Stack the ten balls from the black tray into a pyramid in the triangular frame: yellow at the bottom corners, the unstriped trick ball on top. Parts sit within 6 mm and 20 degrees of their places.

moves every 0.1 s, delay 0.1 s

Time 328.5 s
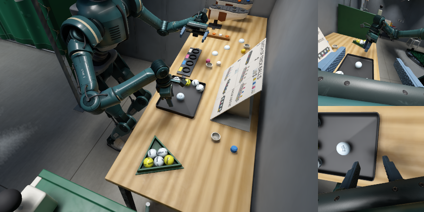C548 R514675418528595509485514402051e431645387 L541635492461507408408496539110e508666580

R518499549504515495500
R518499550505516495500
R518500549504516495500
R517501548504515496500
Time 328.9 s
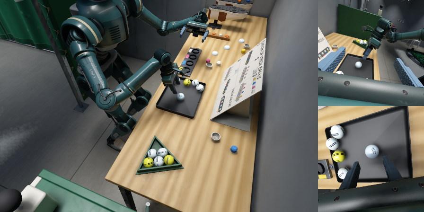C548 R522674440537593507464522409051e443651395 L541635492461507408408496539110e508666580

R518501548504513496500
R518503546503510497500
R517507539501506498500
R515510529
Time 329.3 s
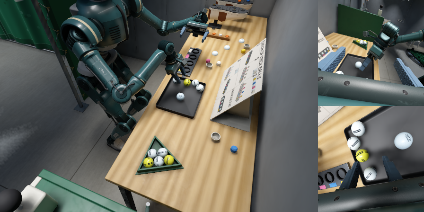C548 R531676460543590504450528418051e456656409 L541635492461507408408496539110e508666580

R509507516
R502502505501500499500
hold
hold
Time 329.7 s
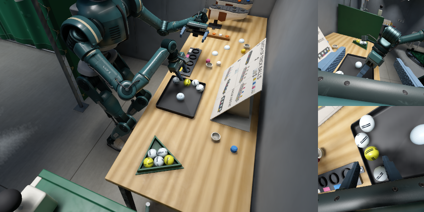C548 R534678466544590504449528418051e460656415 L541635492461507408408496539110e508666580

R505510500
R509519500
R510523501
R510523501
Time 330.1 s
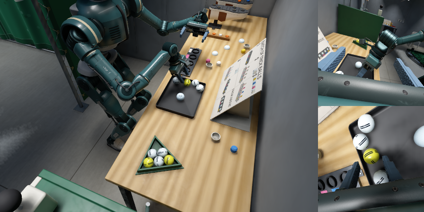C548 R536683466544590504450528419051e460658415 L541635492461507408408496539110e508666580

R509519501
R506514501
R503507501
hold
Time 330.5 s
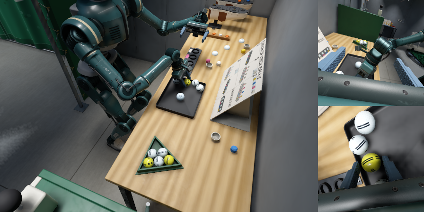C548 R540691466543590504450528418051e459660418 L541635492461507408408496539110e508666580

hold
R500499500500500500486
hold
hold
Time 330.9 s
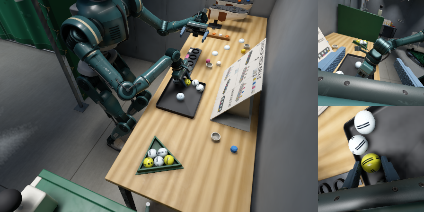C548 R540691466544590504450528418042e459660418 L541635492461507408408496539110e508666580

hold
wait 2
R500485498
R498472493
R491468479500502502500
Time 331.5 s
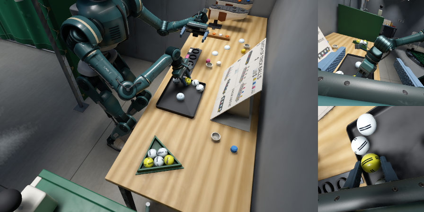C548 R540686466544590504450529418041e460659417 L541635492461507408408496539110e508666580

R485472465501505503500
R482481456501509505500e485496476
R480490451502511507500
R479496449502512508500
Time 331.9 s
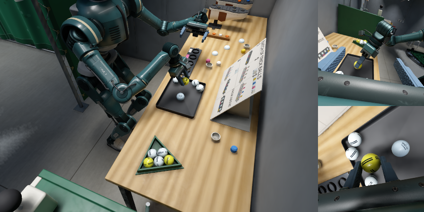C548 R533676450539592502441527424041e457655409 L541635492461507408408496539110e508666580

R478498448502513507500
R478500449502513507500
R479500449502513508500
R480501450502513508500e478489479
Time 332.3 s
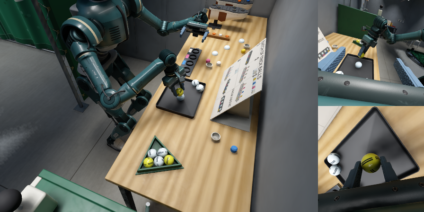C548 R523675428529596499425523438041e446654399 L541635492461507408408496539110e508666580

R479501450502513507500e477484478
R479500449501513507500e477485480
R479500450502513507500
R479500450502513508500
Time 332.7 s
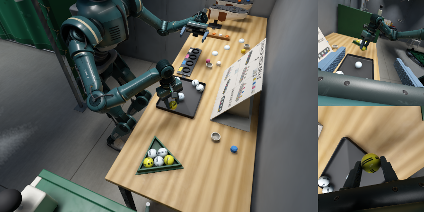C548 R513676406518598498412515455041e436648390 L541635492461507408408496539110e508666580

R479500449502513508500e482483486
R480500450502512507500e483481486
R480500451501512507500
R479502451501511506500
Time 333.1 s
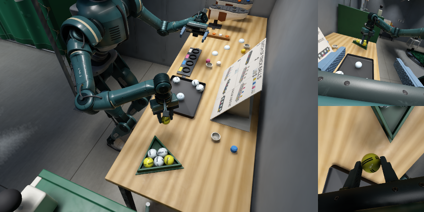C548 R503676384507600499404506473041e428642384 L541635492461507408408496539110e508666580

R480504452501509505500
R483508459501506503500
R487510468500503502500
R493507483
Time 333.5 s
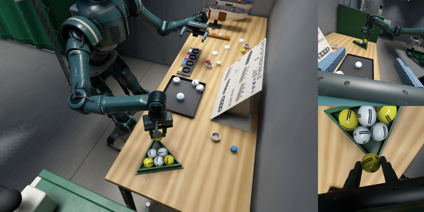C548 R495678365501600501401501485041e423638382 L541635492461507408408496539110e508666580

hold
R500500499
hold
R500501500
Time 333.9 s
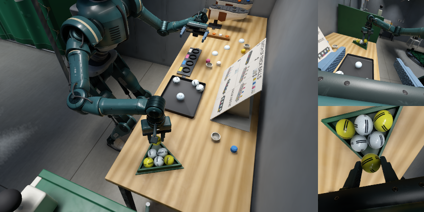C548 R494679362500600500401500485041e422638381 L541635492461507408408496539110e508666580

R500509501
R501517501
R501519500
R500516500
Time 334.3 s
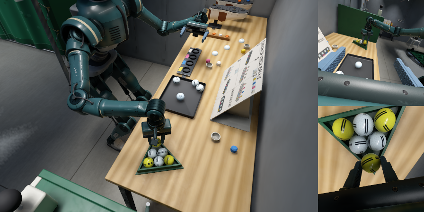C548 R494684362500600500401500485041e422639382 L541635492461507408408496539110e508666580

R500513501
R500510500
R500505500
hold
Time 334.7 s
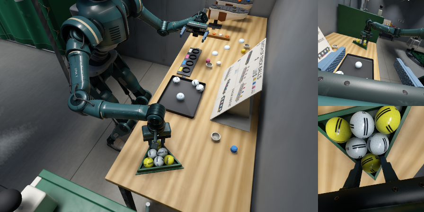C548 R494690362500600500401500485041e422641382 L541635492461507408408496539110e508666580

hold
hold
R500500500500500500515
R500500500500500500510
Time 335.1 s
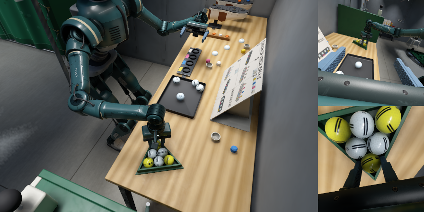C548 R494690362500600500401500485042e422641382 L541635492461507408408496539110e508666580

hold
hold
R500493501
R501479504
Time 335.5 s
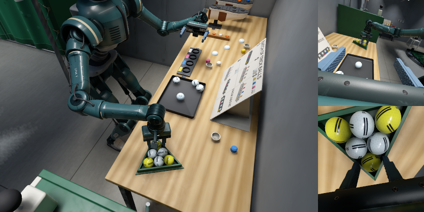C548 R494689362500600500401500485051e422641382 L541635492461507408408496539110e508666580

R503471514500500499500
R506472530500498498500
R509479542500496498500
R511486549500494497500
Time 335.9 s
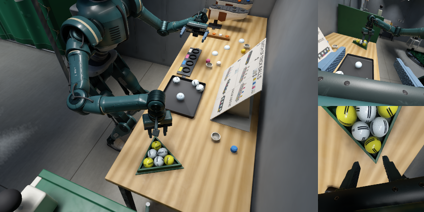C548 R496678372502600500401502483051e422639382 L541635492461507408408496539110e508666580

R511493551500492496500
R511497552500491495500
R511499552500492495500
R511500552500492495500
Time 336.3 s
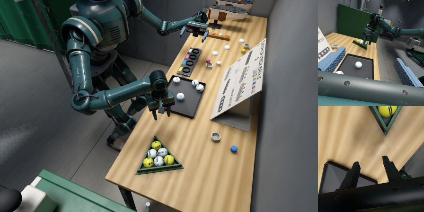C548 R501675394509600499404508472051e425641383 L541635492461507408408496539110e508666580

R511500552500492495500
R511500552500492495500
R512500553500492495500e521502509
R512500552500491495500
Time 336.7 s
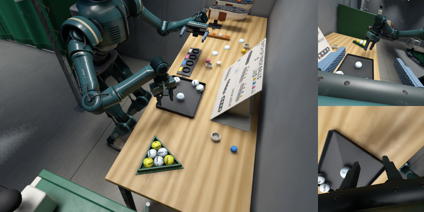C548 R507675417516599500410515460051e432646387 L541635492461507408408496539110e508666580

R511499551500491495500
R511500553500492495500
R511500552500492494500
R511500552500492494500
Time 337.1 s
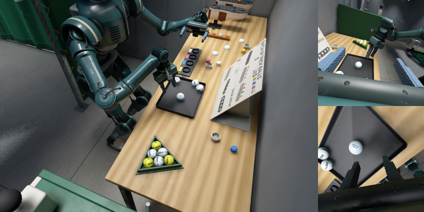C548 R512675440524597502417521449051e443648393 L541635492461507408408496539110e508666580

R511501551500492495500
R512502551500493496500
R512505546500495497500
R511509538500497498500
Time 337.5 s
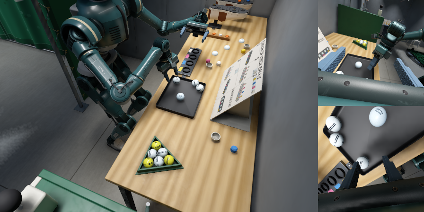C548 R518676462530595504425526440051e456651404 L541635492461507408408496539110e508666580

R508508525
R503504511
hold
hold
